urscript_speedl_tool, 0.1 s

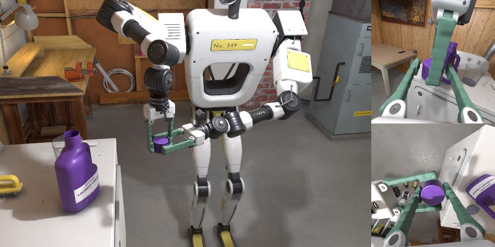R -78 617 1008, 0 100 0, -85 0 -53, 56. L -79 612 1006, -85 0 -53, -53 0 85, 73. Camera 837, 1 46 89, 100 -2 0

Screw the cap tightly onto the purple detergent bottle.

speedl(in_tool([0.000, 0.000, 0.000, 0.00, 0.00, 0.00]), a=5) # right
rq_move(159) # right
speedl(in_tool([0.000, 0.000, 0.000, 0.00, 0.00, 0.00]), a=5) # left
rq_move(81) # left
